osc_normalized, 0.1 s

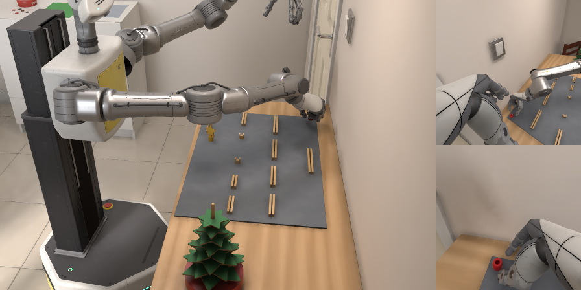R 791 194 35, 2 50 -86, 100 -5 -1, 17, tips 15 27 134, 17 74 135, 7 47 80, -11 43 71. L 639 333 349, -22 -37 -90, -86 52 0, 104, tips 9 10 133, 25 -112 135, 6 -113 135, -11 -113 131. Base. Camera 749 -1334 893, -16 82 -55, 98 19 -1

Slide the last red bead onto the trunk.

[0.000, 0.026, -0.016, 0.000, 0.000, 0.000, 0.67, 0.000, 0.000, 0.000, 0.000, 0.000, 0.000, 0.000, 0.000, 0.000, 0.000, 0.000, 0.000, 0.000, 0.000, 0.000, 0.000, 0.000, 0.000, -1.00, 0.000, 0.000, 0.000, 0.000, 0.000, 0.000, 0.000, 0.000, 0.000, 0.000, 0.000, 0.000, 0.000, 0.000, 0.000]
